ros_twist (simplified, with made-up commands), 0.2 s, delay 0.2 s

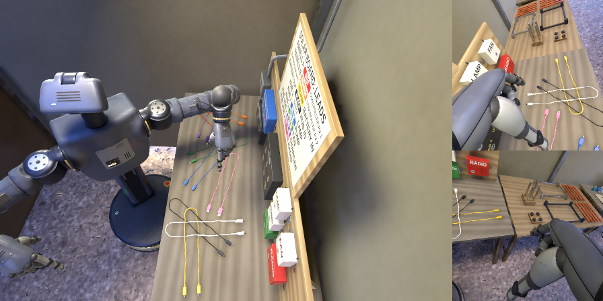R 387 -287 359, -6 25 -97, 97 26 0, 72, tips 15 -12 123, 15 106 124, 6 44 75, -10 40 67, -21 39 60. L 387 288 359, -7 -25 -97, -97 25 0, 72, tips 15 12 123, 15 -106 124, 6 -44 75, -10 -40 67, -21 -39 60. Base. Camera 783 6 1116, -43 36 -83, 59 80 5

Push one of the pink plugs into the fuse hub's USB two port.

right_twist: {linear: {x: 0.002, y: 0.000, z: 0.004}, angular: {x: 0.00, y: 0.00, z: 0.00}}
right_gripper: {position: 0.072}
right_thumb: {thumb_x: 0.000, thumb_y: 0.000, thumb_z: 0.000}
right_index: {index_x: 0.000, index_y: 0.000, index_z: 0.000}
right_middle: {middle_x: 0.000, middle_y: 0.000, middle_z: 0.000}
right_ring: {ring_x: 0.000, ring_y: 0.000, ring_z: 0.000}
right_little: {little_x: 0.000, little_y: 0.000, little_z: 0.000}
left_twist: {linear: {x: -0.002, y: 0.001, z: 0.000}, angular: {x: 0.00, y: 0.00, z: 0.00}}
left_gripper: {position: 0.072}
left_thumb: {thumb_x: 0.000, thumb_y: 0.000, thumb_z: 0.000}
left_index: {index_x: 0.000, index_y: 0.000, index_z: 0.000}
left_middle: {middle_x: 0.000, middle_y: 0.000, middle_z: 0.000}
left_ring: {ring_x: 0.000, ring_y: 0.000, ring_z: 0.000}
left_little: {little_x: 0.000, little_y: 0.000, little_z: 0.000}
cmd_vel: {linear: {x: 0.000, y: 0.000}, angular: {z: 0.56}}
